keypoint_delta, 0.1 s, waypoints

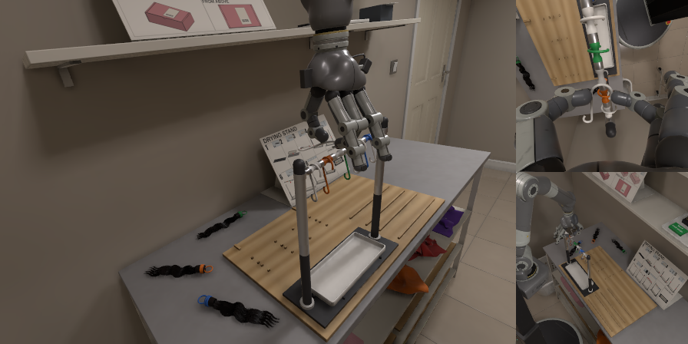R 128 193 520, 0 100 0, 47 0 -88, 27, tips 0 -27 157, 30 102 173, 0 23 160, -30 102 173. Base. Camera 588, -5 42 91, 99 12 0

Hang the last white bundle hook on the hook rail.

R502506500507500487493500513t500502499i500500500m500496498r500500500 B500500500
